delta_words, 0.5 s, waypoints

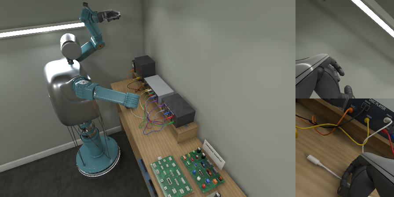R -190 927 1030, -6 98 20, 95 0 31, 0, tips 18 38 106, 19 51 108, 6 45 63. L -203 198 1045, 67 17 -72, -74 13 -66, 18, tips 17 -24 107, 17 -70 108, 7 -43 74. Base. Camera 1743, -2 62 78, 100 4 0

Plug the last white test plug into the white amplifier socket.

R left 1 tipaway 0 open 12t500490501i498515500m500499511 L down 1 near 1 tipaway 0 open 1t500500500i500500500m500500499 B500500500
